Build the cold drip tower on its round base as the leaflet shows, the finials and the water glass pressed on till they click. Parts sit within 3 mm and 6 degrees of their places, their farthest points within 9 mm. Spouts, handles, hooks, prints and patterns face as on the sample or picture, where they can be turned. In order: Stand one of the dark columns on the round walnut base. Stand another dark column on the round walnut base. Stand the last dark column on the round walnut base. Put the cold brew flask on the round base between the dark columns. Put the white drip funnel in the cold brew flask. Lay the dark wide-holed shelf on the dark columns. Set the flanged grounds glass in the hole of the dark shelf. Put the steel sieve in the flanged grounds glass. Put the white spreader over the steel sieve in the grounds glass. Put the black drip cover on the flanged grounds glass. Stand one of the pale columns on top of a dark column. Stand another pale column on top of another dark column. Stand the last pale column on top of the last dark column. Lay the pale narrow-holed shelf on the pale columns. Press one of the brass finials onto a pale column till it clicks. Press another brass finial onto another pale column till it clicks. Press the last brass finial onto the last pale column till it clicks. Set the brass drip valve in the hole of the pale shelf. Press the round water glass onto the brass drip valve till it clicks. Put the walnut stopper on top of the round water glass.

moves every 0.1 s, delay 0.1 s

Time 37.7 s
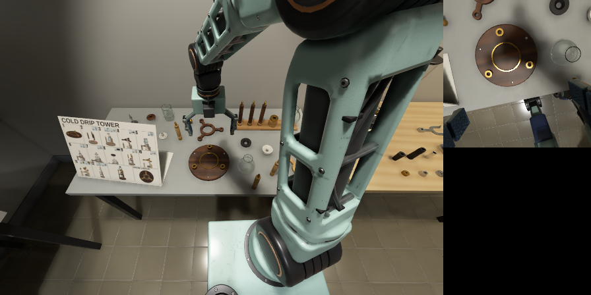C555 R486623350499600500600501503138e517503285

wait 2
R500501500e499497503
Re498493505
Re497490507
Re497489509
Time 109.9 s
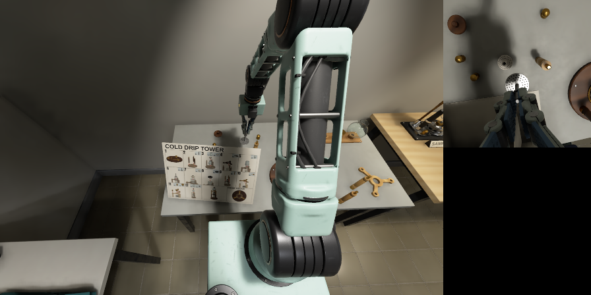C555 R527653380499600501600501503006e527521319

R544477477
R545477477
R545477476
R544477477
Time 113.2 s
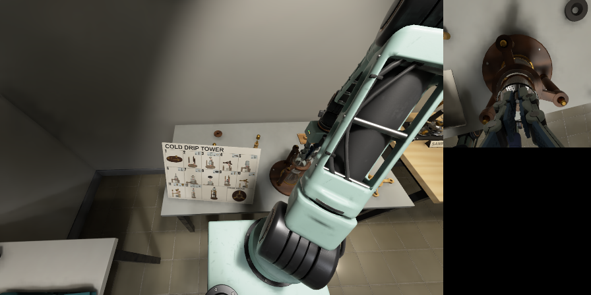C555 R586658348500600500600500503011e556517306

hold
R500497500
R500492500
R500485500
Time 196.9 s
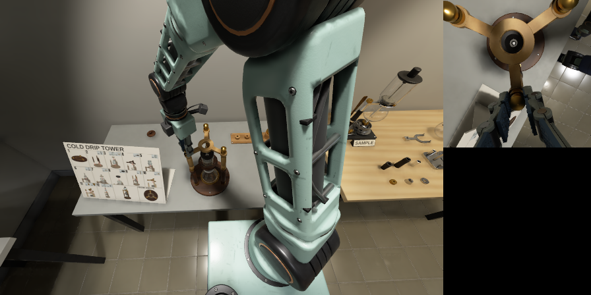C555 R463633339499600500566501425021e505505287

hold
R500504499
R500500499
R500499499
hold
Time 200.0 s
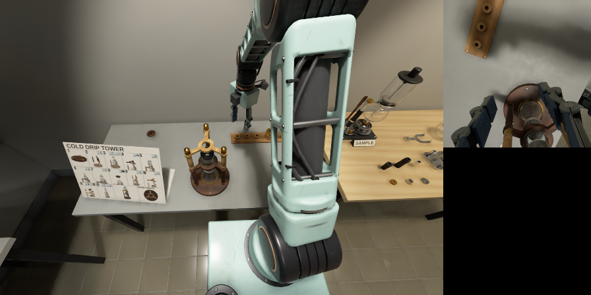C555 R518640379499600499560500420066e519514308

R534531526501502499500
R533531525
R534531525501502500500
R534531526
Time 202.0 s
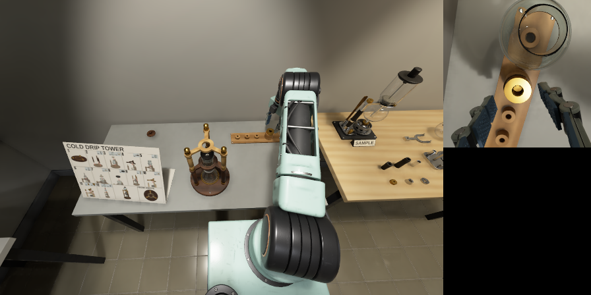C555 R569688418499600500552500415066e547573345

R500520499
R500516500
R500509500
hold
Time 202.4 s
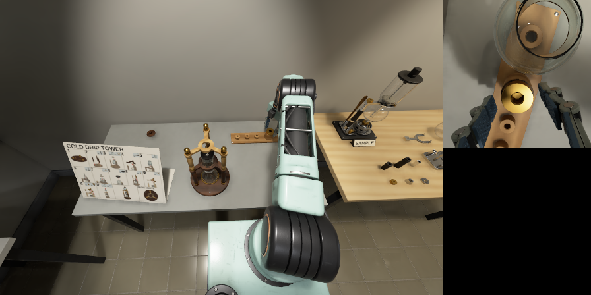C555 R569696417500600500552500414066e547578346

hold
R500500500500500500468
hold
hold
hold
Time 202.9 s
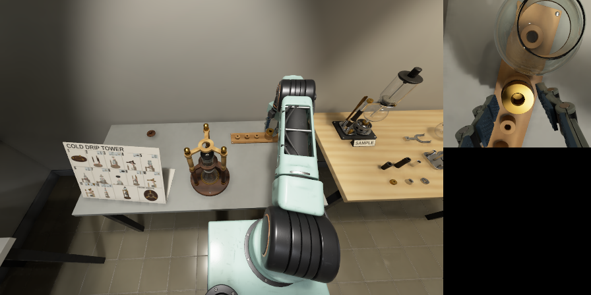C555 R569696417500600501552500414054e547579346

hold
hold
R500499500
R500493500
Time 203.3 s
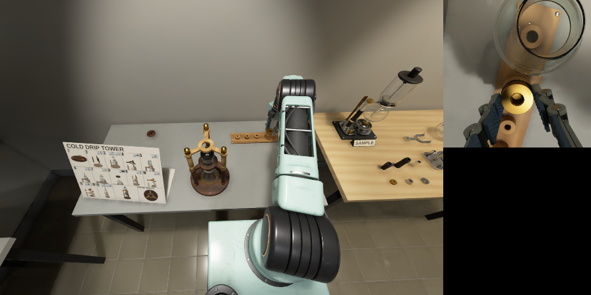C555 R569696417500600501552501414045e547578346

R500484500
R500473500
R498464498
R487461490
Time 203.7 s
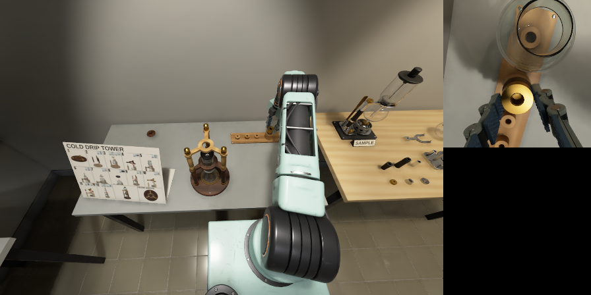C555 R569690417500600501552501414045e546573345

R476464481
R469468476
R465469474
R464470473
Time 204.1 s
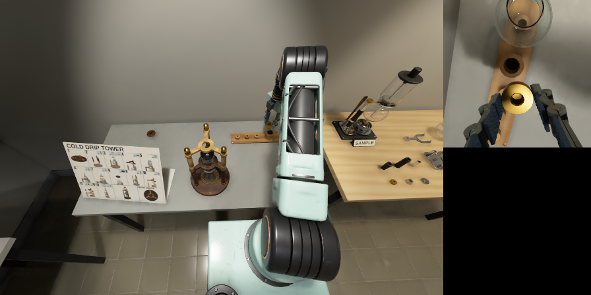C555 R560674410500600501552501414045e540553340

R465471473
R465471473
R466471473
R465471473
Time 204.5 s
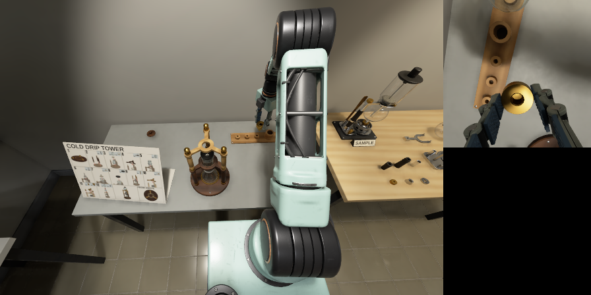C555 R545661399500600501552501414045e530535331

R466471474
R466471474
R466471474
R465471474
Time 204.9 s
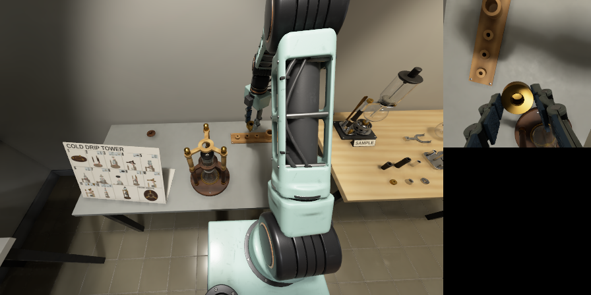C555 R529648387500600501552501414045e522521318

R465471473
R466472473
R466472474
R466471474
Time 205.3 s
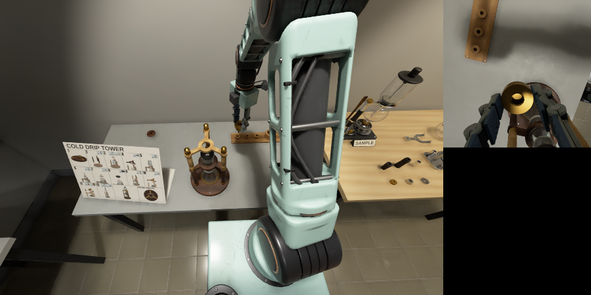C555 R514635375500600501552501414045e517511304

R465471474
R465473473
R464477472
R462487472
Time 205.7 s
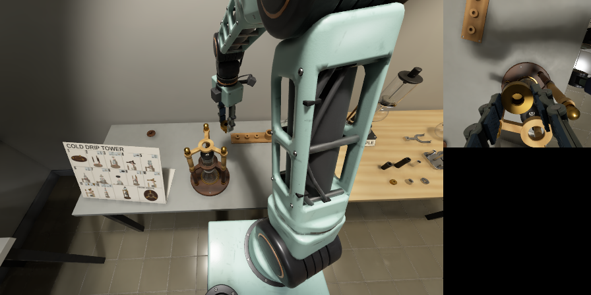C555 R498623363500600501552501414045e515505290

R462498471
R471504478
R479504484
R490502492
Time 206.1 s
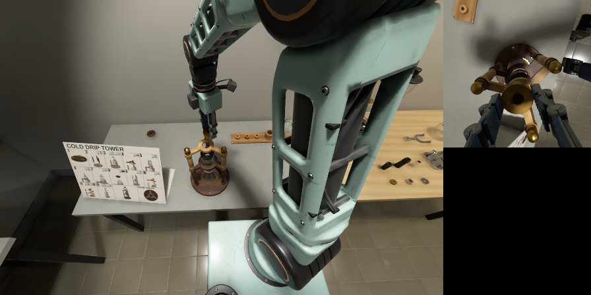C555 R483620351501600501552500414045e514503283

hold
hold
hold
R499510500
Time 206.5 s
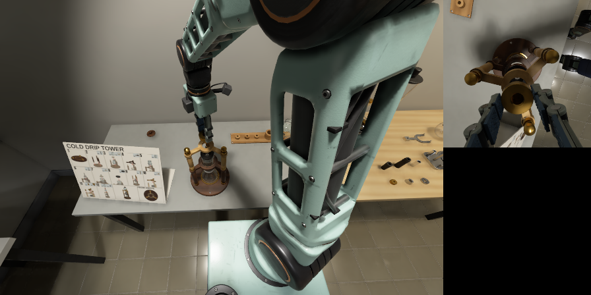C555 R480621349500600500552500414045e513503283

R499520500
R500524500
R500521500
R500516500
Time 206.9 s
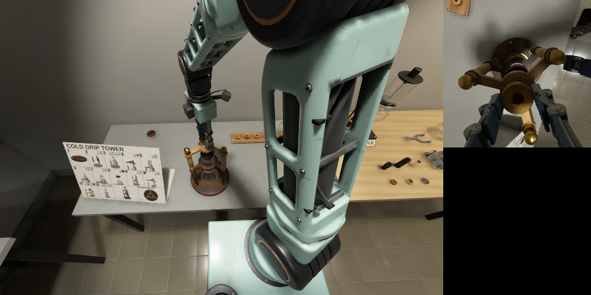C555 R480628349500600500552500414045e511504286

R500511500
R500505500
hold
hold
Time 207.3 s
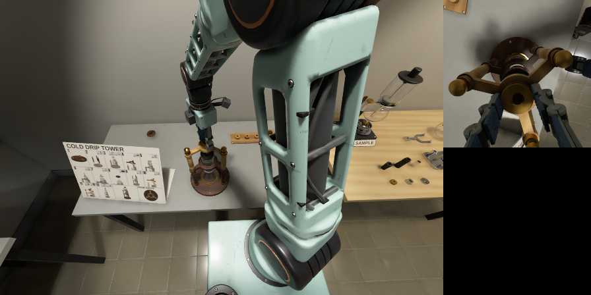C555 R480633349500600500552500414045e509505289

R501501500500500500513
hold
hold
hold
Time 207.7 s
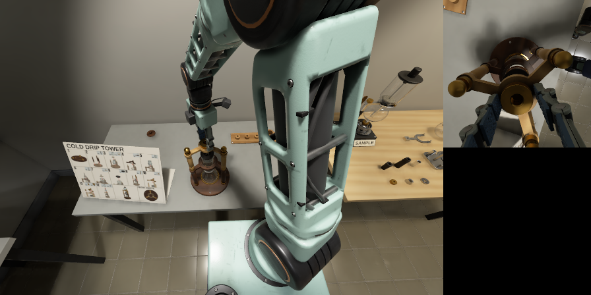C555 R480634349500600500552500414058e509506289

hold
hold
R499496500
R499489500
R505480503
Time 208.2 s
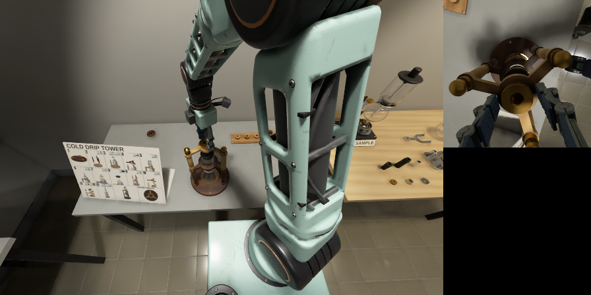C555 R480632349500600500552500414058e509505289

R516471509
R528474516500500500510
R537484523
R543498526
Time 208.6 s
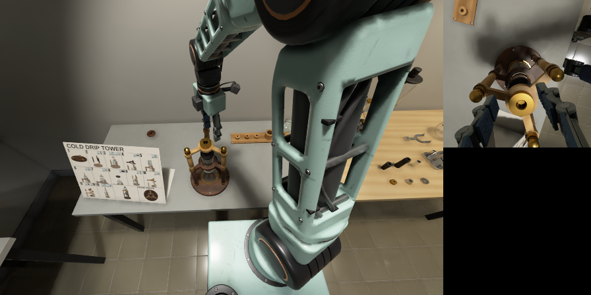C555 R489622355500600501552501415065e514503285

R544510528
R542518526
R542521527
R541521526
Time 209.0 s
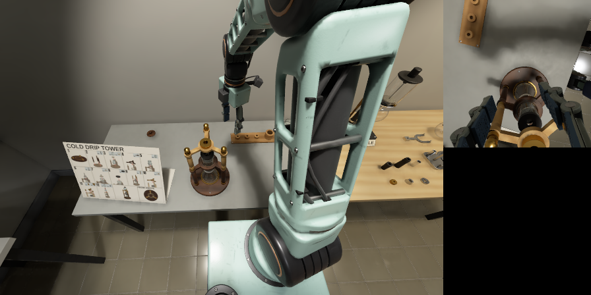C555 R508626366500600500552500415068e517505293

R542521526
R542521526
R541521525
R542522526
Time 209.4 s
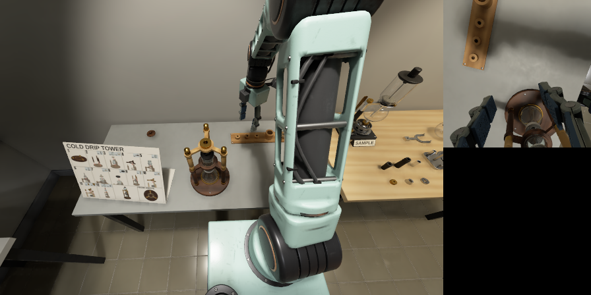C555 R526636378500600500552500415068e520512306

R542522526
R541521525
R541520525
R541520526
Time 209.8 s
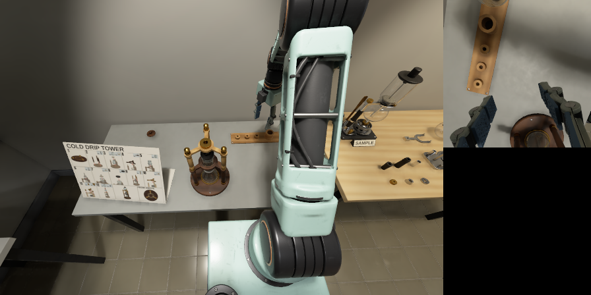C555 R545646389500600500552500415068e528521319

R541521526
R542522526
R542522526
R541521526
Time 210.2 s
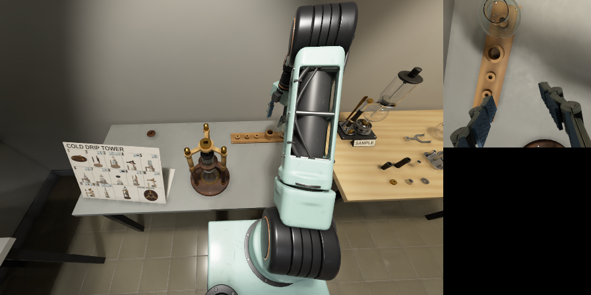C555 R564655400500600500552500414068e538534330

R541520526
R541521526
R540521525
R535518522
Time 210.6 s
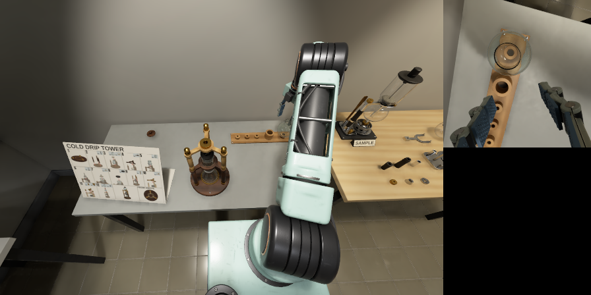C555 R582664412500600500552500415068e549552338

R526513518
R515507511
hold
hold
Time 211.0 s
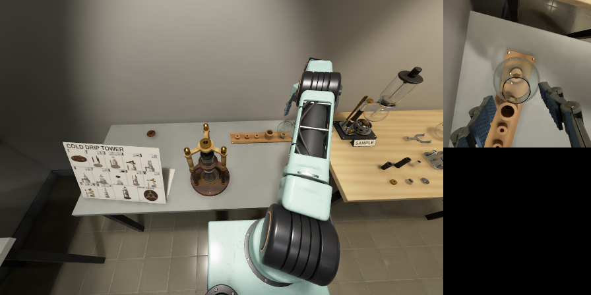C555 R592670418500600500552500415068e557571342

R499499501
hold
hold
R500511500
R500521501
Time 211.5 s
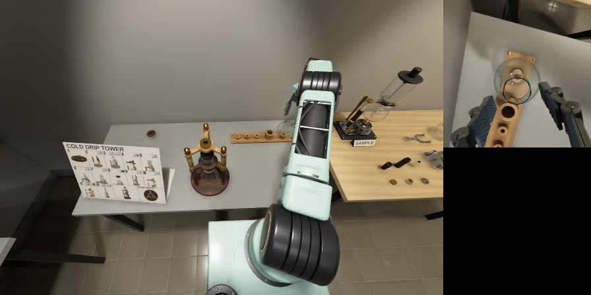C555 R592669418500600501552501415068e557570342

R500523501
R500517501
R500510500500500500500
hold
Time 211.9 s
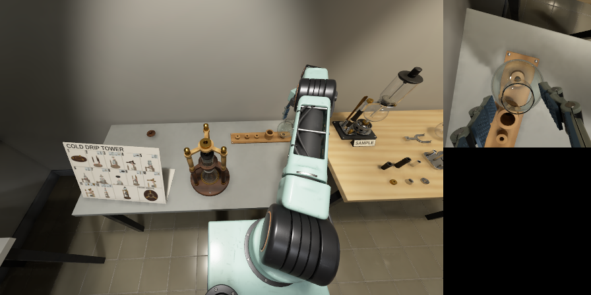C555 R592678418500600501552500415068e558577343

hold
R500499499500500500468
hold
R500500500
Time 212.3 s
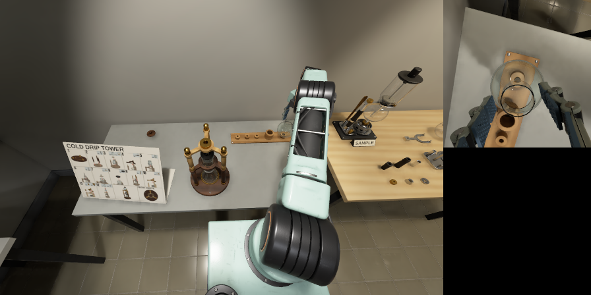C555 R592679418500600501552500415068e558577343

hold
hold
hold
hold
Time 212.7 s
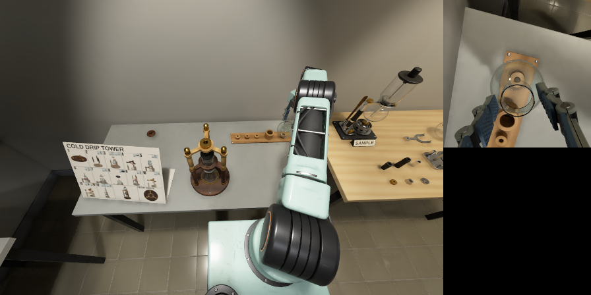C555 R592679418500600501552500415054e558577343

hold
hold
hold
R500498500
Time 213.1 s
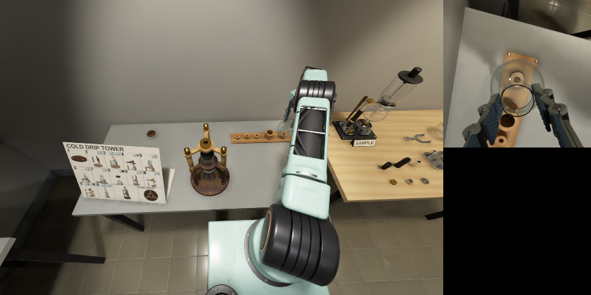C555 R592679418500600501552501415046e558577343

R500488500
R498476500
R491466495500499500500
R481462488499498500500
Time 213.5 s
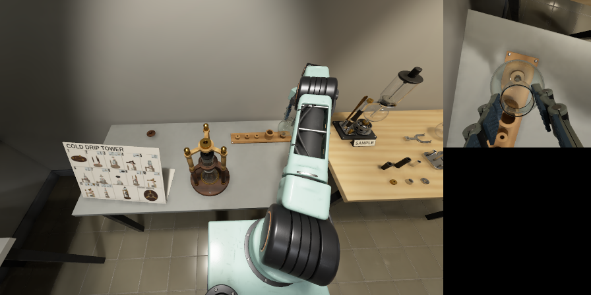C555 R591674418500600501552501415046e557573342

R471463482499497500500
R465467477499496500500
R462469475499497500500
R462470476499497501500
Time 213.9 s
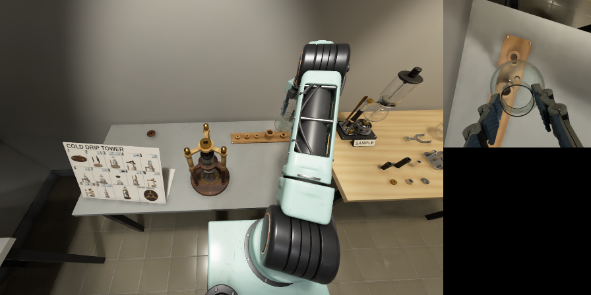C555 R580658411500600501556500417046e549550337

R461470476499496501500
R462470476499496501500
R462470476499497500500
R462470476499497500500
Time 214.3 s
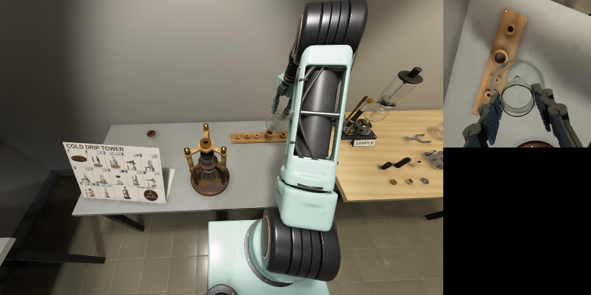C555 R563645401500600501560501420046e539531327

R462470476499497500500
R461469476499497501500
R461469476499496501500
R463470477499496500500
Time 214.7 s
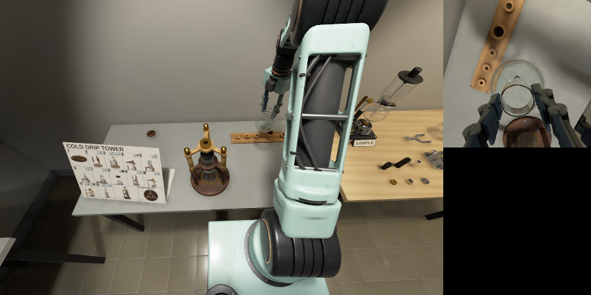C555 R546632390500600501564501423046e530517314

R462470477499497500500
R461470476499497501500
R462470476499497500500
R462470476499497500500
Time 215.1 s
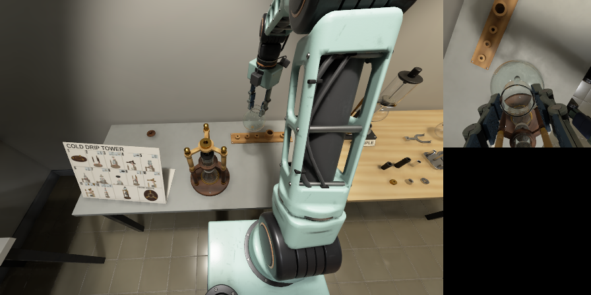C555 R529618380500600501568501427046e525508301

R462470476500496500500
R462470476500496501500
R461469476499497501500
R461470477499497500500
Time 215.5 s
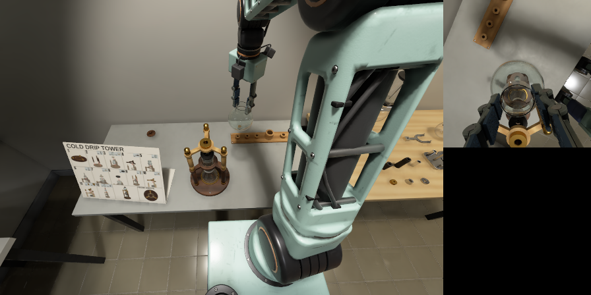C555 R512605369500600501572501430046e522503287

R460475476499496500500
R460482475499496500500
R459496475500497501500
R460509476500497501500
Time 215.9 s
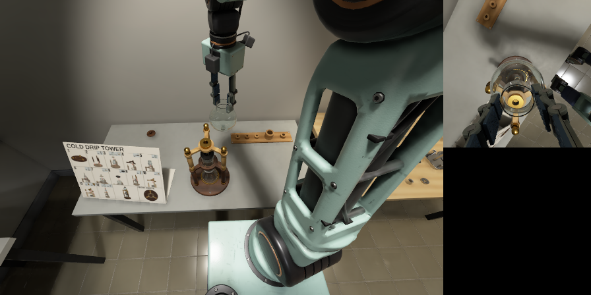C555 R494594358500600500575500434046e521500278

R470515482500497500500
R480514488
R491508494499499501500
hold
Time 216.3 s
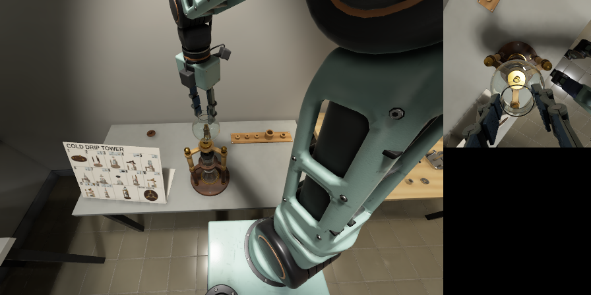C555 R481599350501600500578500437046e519500276

hold
R500500501
R500502501
R500504501
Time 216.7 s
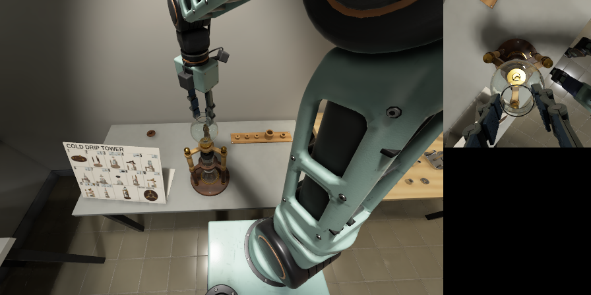C555 R480600349500600499578500438046e519500276

R500505500
R499506500
R499506500
R500505500
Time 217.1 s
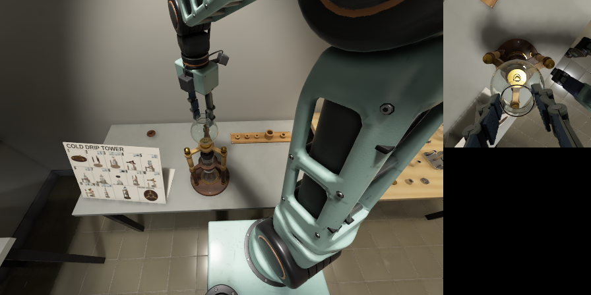C555 R480602350500600499578500438046e518500277

R500505500
R500505500
R500505500
R500505500
